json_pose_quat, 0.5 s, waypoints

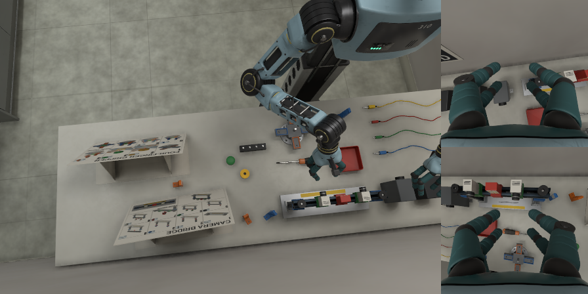R 448 -186 329, 43 17 -89, 9 -98 -15, 44, tips 19 -30 131, 19 30 131, -19 31 131, -19 -30 131. L 543 148 329, 70 -11 -71, -15 -99 0, 45, tips 18 31 131, 19 -30 131, -19 -30 131, -19 30 131. Base. Camera 564 -563 1315, -23 3 -97, 10 99 1
{"right": {"position": [0.448, -0.186, 0.329], "rotation": [0.084, -0.971, -0.027, -0.222], "gripper": 0.044, "thumb": [0.019, -0.030, 0.131], "index": [0.019, 0.030, 0.131], "middle": [-0.019, 0.031, 0.131], "ring": [-0.019, -0.030, 0.131]}, "left": {"position": [0.543, 0.148, 0.329], "rotation": [0.030, 0.922, -0.070, 0.379], "gripper": 0.045, "thumb": [0.018, 0.031, 0.131], "index": [0.019, -0.030, 0.131], "middle": [-0.019, -0.030, 0.131], "ring": [-0.019, 0.030, 0.131]}, "base": [0.000, 0.000, 0.000]}

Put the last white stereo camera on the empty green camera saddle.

{"done": true}
